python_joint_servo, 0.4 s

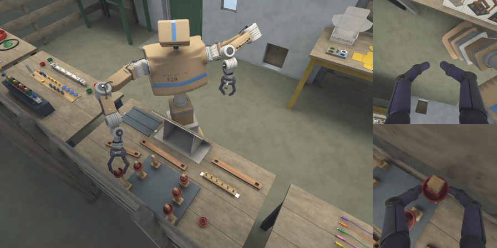R joints 104 52 -119 74 -43 -16 -140, 601 -519 1088, 63 -24 -74, -34 -94 1, 50, tips 0 -33 146, 0 34 146. L joints 144 35 -117 126 -73 37 -127, 307 260 1204, 2 4 -100, -53 -85 -5, 20, tips 0 19 146, 0 -18 147. Torso joints 620. Base. Camera 1230 -246 2200, -60 14 -79, 27 96 -4
right.servo_j([1.813, 0.910, -2.077, 1.284, -0.756, -0.272, -2.439])
right.gripper.move(0.050)
right.move_thumb(0.000, -0.033, 0.146)
right.move_index(0.000, 0.034, 0.146)
left.servo_j([2.521, 0.617, -2.048, 2.198, -1.270, 0.643, -2.211])
left.gripper.move(0.020)
left.move_thumb(0.000, 0.019, 0.146)
left.move_index(0.000, -0.018, 0.147)
torso.move(0.620)
base.move(0.000, 0.000, 0.000)

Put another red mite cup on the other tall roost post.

right.servo_j([1.785, 0.908, -2.080, 1.279, -0.726, -0.280, -2.441])
right.gripper.move(0.035)
right.move_thumb(0.000, -0.022, 0.143)
right.move_index(0.000, 0.016, 0.142)
left.gripper.move(0.021)
left.move_index(0.000, -0.019, 0.147)
